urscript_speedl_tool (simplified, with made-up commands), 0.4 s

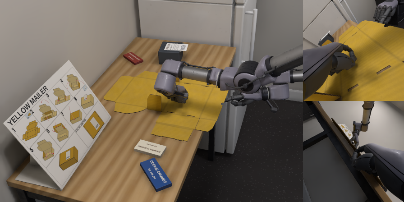R 298 1009 1402, -76 61 21, -64 -71 -29, 0, tips 33 78 95, 26 110 122, 5 40 64, -11 37 59, -27 36 55. L 58 955 1329, 3 100 8, -38 8 -92, 0, tips 32 -78 95, 27 -113 120, 5 -41 64, -11 -37 59, -27 -36 55. Base. Camera 1809, -4 57 82, 100 7 0

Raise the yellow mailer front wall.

right: speedl(in_tool([-0.071, 0.106, -0.025, -0.13, 0.26, -0.23]), a=5)
right: rq_move(255)
right: set_thumb([0.000, 0.000, 0.000])
right: set_index([0.000, 0.000, 0.000])
right: set_middle([0.000, 0.000, 0.000])
right: set_ring([0.000, 0.000, 0.000])
right: set_little([0.000, 0.000, 0.000])
left: speedl(in_tool([0.000, 0.000, 0.000, 0.00, 0.00, 0.00]), a=5)
left: rq_move(255)
left: set_thumb([0.000, 0.000, 0.000])
left: set_index([-0.003, 0.003, 0.001])
left: set_middle([0.000, 0.000, 0.000])
left: set_ring([0.000, 0.000, 0.000])
left: set_little([0.000, 0.000, 0.000])
set_base([0.000, 0.000, 0.000])
